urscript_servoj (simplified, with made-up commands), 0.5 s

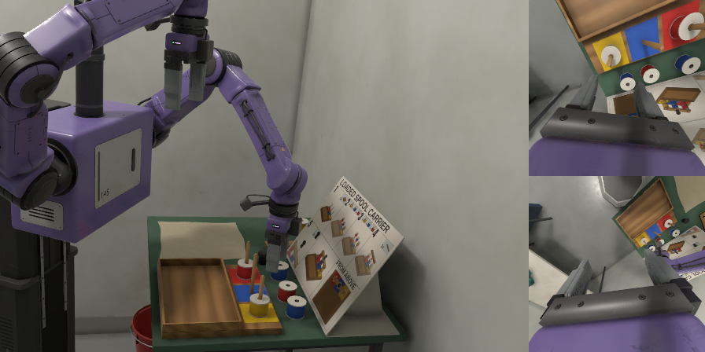R joints 157 32 75 89 26 -147 121, 338 -118 1355, 0 0 -100, 0 100 0, 94. L joints 138 -6 23 92 0 -56 46, 515 70 963, 0 0 -100, 1 100 0, 64. Torso joints 761. Base. Camera 769 -1071 1569, -25 91 -32, 95 29 10
right: servoj([2.7330, 0.5518, 1.3128, 1.5525, 0.4537, -2.5623, 2.1059])
right: rq_move(0)
left: servoj([2.4123, -0.1075, 0.4045, 1.5999, 0.0052, -0.9831, 0.7990])
left: rq_move(80)
set_torso([0.761])
set_base([0.000, 0.000, 0.0000])

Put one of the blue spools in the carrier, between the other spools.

right: servoj([2.7339, 0.5525, 1.3126, 1.5534, 0.4544, -2.5626, 2.1063])
left: servoj([2.1430, -0.0750, 0.3024, 1.3723, -0.0520, -0.9375, 0.6776])
set_base([0.000, 0.000, 0.0004])
